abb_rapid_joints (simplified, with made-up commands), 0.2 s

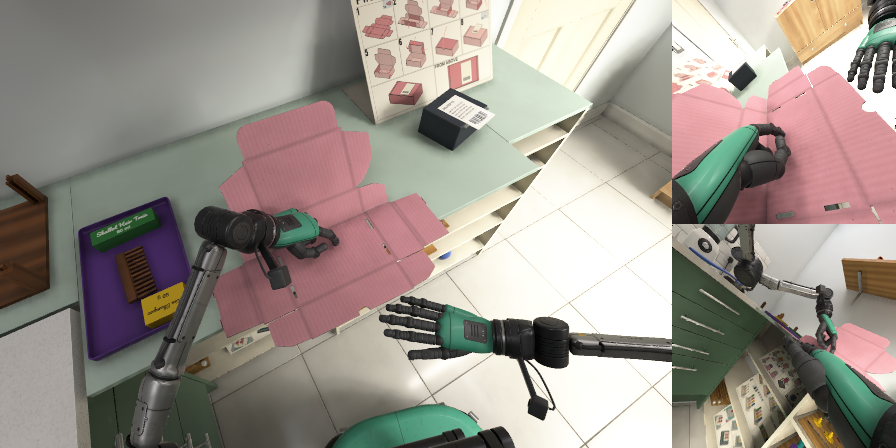R joints 39 65 -77 132 2 -3 42, 322 4 823, 23 55 -80, 30 74 60, 29, tips 55 104 75, 26 141 100, 4 154 102, -18 145 97, -40 123 85. L joints 46 48 -29 105 79 -79 -27, 509 183 914, 1 -1 -100, -47 88 -1, 0, tips 33 -78 94, 29 -110 121, 6 -40 64, -10 -37 59, -22 -38 54. Torso joints 225. Base. Camera 207 172 1464, 55 -9 -83, -21 -98 -3
T_ROB_R: MoveAbsJ [38.6,65.2,-76.9,132.1,1.5,-3.2,42.4], v10, fine, tool0;
T_ROB_R: g_MoveTo 28.9;
T_ROB_R: Set_thumb [55.2,103.6,74.8];
T_ROB_R: Set_index [26.2,141.3,99.8];
T_ROB_R: Set_middle [4.3,153.7,101.8];
T_ROB_R: Set_ring [-18.0,144.6,97.3];
T_ROB_R: Set_little [-40.0,122.9,85.3];
T_ROB_L: MoveAbsJ [46.3,48.2,-28.8,105.0,78.8,-79.0,-27.3], v10, fine, tool0;
T_ROB_L: g_MoveTo 0.0;
T_ROB_L: Set_thumb [33.0,-78.5,93.9];
T_ROB_L: Set_index [29.0,-110.1,121.0];
T_ROB_L: Set_middle [5.6,-40.3,64.0];
T_ROB_L: Set_ring [-9.8,-37.4,58.9];
T_ROB_L: Set_little [-22.2,-37.8,54.0];
Set_torso [225.2];
Set_base [0.0,0.0,0.0];

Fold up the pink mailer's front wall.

T_ROB_R: MoveAbsJ [29.8,62.6,-70.6,127.8,-2.0,1.6,41.5], v200, fine, tool0;
T_ROB_R: g_MoveTo 29.3;
T_ROB_R: Set_thumb [55.9,103.8,74.4];
T_ROB_R: Set_index [26.7,143.8,95.9];
T_ROB_R: Set_middle [4.3,153.7,101.7];
T_ROB_R: Set_ring [-17.6,144.1,98.0];
T_ROB_R: Set_little [-40.0,122.6,84.6];
T_ROB_L: MoveAbsJ [44.3,48.1,-29.2,104.3,77.9,-76.8,-28.9], v80, fine, tool0;
T_ROB_L: Set_thumb [33.1,-78.4,94.0];
T_ROB_L: Set_index [29.0,-110.2,121.0];
T_ROB_L: Set_middle [5.7,-40.6,64.2];
T_ROB_L: Set_ring [-9.8,-37.2,59.1];
T_ROB_L: Set_little [-22.1,-37.8,54.0];
Set_base [0.1,-0.1,0.0];
